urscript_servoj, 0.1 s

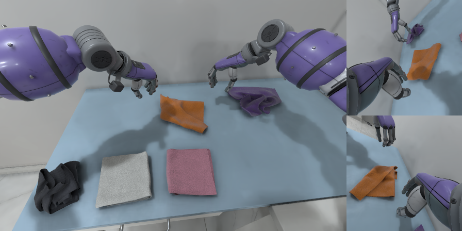R joints 100 45 -58 71 90 -70 -32, 635 -234 941, 0 0 -100, 64 77 0, 41, tips 15 19 124, 21 74 125, 4 75 125, -12 74 122. L joints 117 37 -87 98 71 -53 1, 598 49 958, 26 12 -96, -51 86 -3, 24, tips 15 -28 125, 21 -66 126, 4 -67 125, -13 -67 121. Torso joints 389. Base. Head -6 46. Camera 180 -8 1269, 69 -7 -72, -10 -100 0
servoj([1.7460, 0.7841, -1.0133, 1.2323, 1.5692, -1.2198, -0.5510]) # right
rq_move(147) # right
set_thumb([0.015, 0.019, 0.124]) # right
set_index([0.021, 0.074, 0.125]) # right
set_middle([0.004, 0.075, 0.125]) # right
set_ring([-0.012, 0.074, 0.122]) # right
servoj([2.0403, 0.6541, -1.5248, 1.7049, 1.2413, -0.9189, 0.0185]) # left
rq_move(192) # left
set_thumb([0.015, -0.028, 0.125]) # left
set_index([0.021, -0.066, 0.126]) # left
set_middle([0.004, -0.067, 0.125]) # left
set_ring([-0.013, -0.067, 0.121]) # left
set_torso([0.389])
set_base([0.000, 0.000, 0.0000])
set_head([-0.0983, 0.8008])

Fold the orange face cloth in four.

rq_move(148) # right
set_index([0.021, 0.075, 0.125]) # right
set_ring([-0.012, 0.075, 0.122]) # right
servoj([2.0208, 0.5813, -1.5314, 1.5908, 1.2728, -0.8632, -0.1695]) # left
rq_move(193) # left
set_middle([0.004, -0.066, 0.125]) # left
set_head([-0.0999, 0.8008])
